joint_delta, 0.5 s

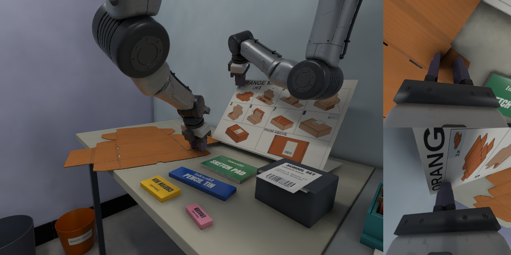R joints 1 -2 15 120 -25 -97 141, 406 -391 255, 25 -47 -85, -21 83 -52, 0. L joints 33 -1 -84 58 36 -43 -17, 405 -138 24, 16 -39 -91, -99 -13 -12, 30. Torso joints 559. Base. Camera -85 368 260, 70 -67 -23, -69 -72 1

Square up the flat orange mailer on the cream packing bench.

R498500502499502503500501 L499503498500495498501499
